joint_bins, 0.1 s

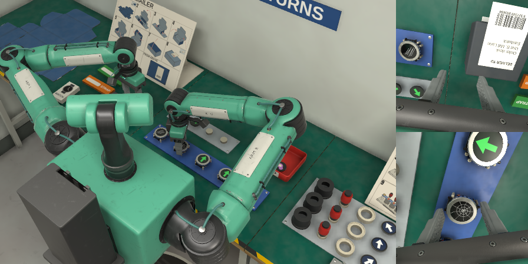R joints 102 0 -104 104 -81 74 164, 413 127 38, 0 0 -100, -88 -47 0, 61. L joints 109 76 -98 129 100 -95 50, 422 356 133, 0 0 -100, 4 100 0, 53. Torso joints 511. Base. Camera -328 -562 1226, 52 42 -74, 62 -78 -2

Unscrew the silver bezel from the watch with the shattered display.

128 128 128 128 128 128 128 48 128 128 128 128 128 128 128 122 128 128 128 128
